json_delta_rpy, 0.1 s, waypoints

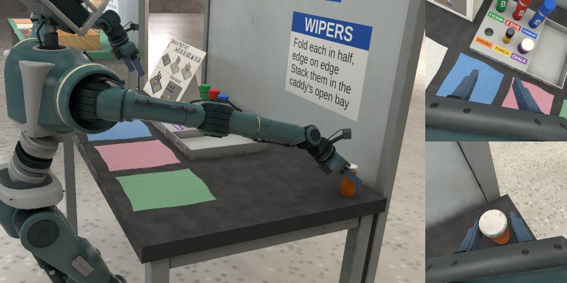R 712 -567 917, 71 -34 -62, -44 -90 -1, 49. L 415 220 1106, 50 1 -86, 0 -100 0, 66. Base. Camera -451 -1359 1500, 58 74 -35, 80 -60 5

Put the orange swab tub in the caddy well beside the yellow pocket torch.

{"right": {"position": {"x": 0.2, "y": 0.5, "z": -0.1}, "rotation": {"roll": -0.3, "pitch": 0.4, "yaw": -0.1}, "grip": 0.39}, "left": {"position": {"x": -0.1, "y": -0.6, "z": -0.2}}, "base": {"forward": -0.4, "left": -0.4, "turn_left": 0.0}}
